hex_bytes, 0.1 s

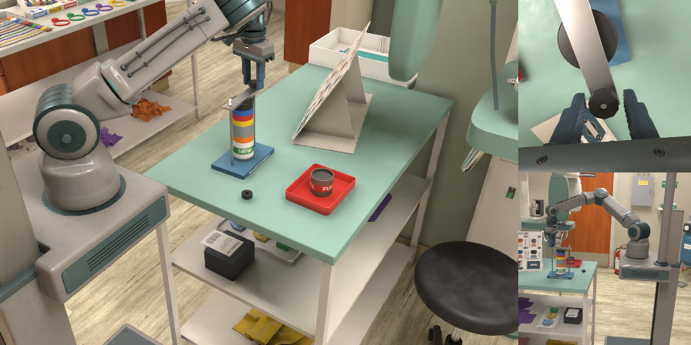R -13 596 1293, 1 100 0, -73 0 68, 38. Base. Camera 820, 0 57 82, 100 0 0

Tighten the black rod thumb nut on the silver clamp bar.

80A7FC7FA7FB802773D62800800800
